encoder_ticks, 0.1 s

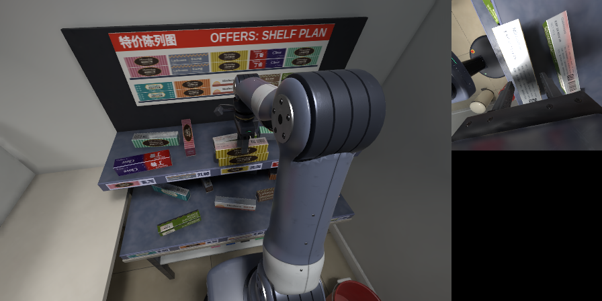R joints 1 24 82 0 74 89, 495 -3 368, 0 0 -100, 100 0 0, 57. Torso joints 579. Base. Head -10 46. Camera 21 140 840, 69 -12 -72, -17 -99 0
2055,2320,2981,2050,2893,3065,57,579,0,0,2048,1937,2569

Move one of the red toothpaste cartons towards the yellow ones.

2085,2297,2955,2048,2929,3041,57,579,0,0,2048,1937,2569
